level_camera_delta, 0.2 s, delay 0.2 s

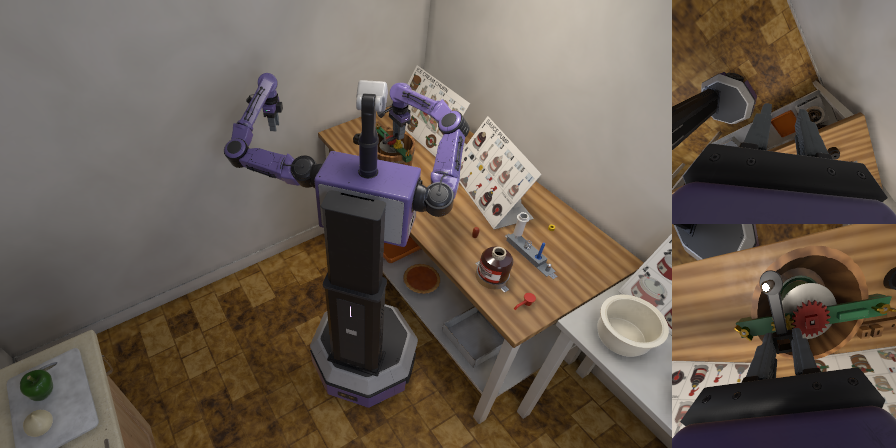R 222 1289 1751, 1 100 1, -50 -1 87, 25. L -323 1241 1780, 0 100 0, 18 0 98, 35. Base. Camera 2335, -3 73 69, 100 4 0

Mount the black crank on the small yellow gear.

R500503498499500501475 L500500500 B500500500
